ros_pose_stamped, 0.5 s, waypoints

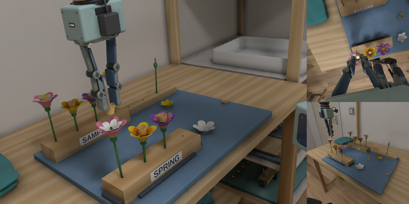R 317 427 238, 1 0 -100, 41 -91 1, 20. Base. Camera -259 545 470, 86 -32 -40, -38 -92 -10
pose: {position: {x: 0.3166, y: 0.4271, z: 0.2382}, orientation: {x: 0.977, y: 0.211, z: 0.002, w: 0.002}}
gripper: {position: 0.0195}
base: {forward: 0.0000, left: 0.0000, turn_left: 0.000}

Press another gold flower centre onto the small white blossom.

pose: {position: {x: 0.3047, y: 0.4319, z: 0.2343}, orientation: {x: 0.977, y: 0.211, z: 0.002, w: 0.001}}
gripper: {position: 0.0178}
base: {forward: -0.0001, left: 0.0001, turn_left: 0.000}
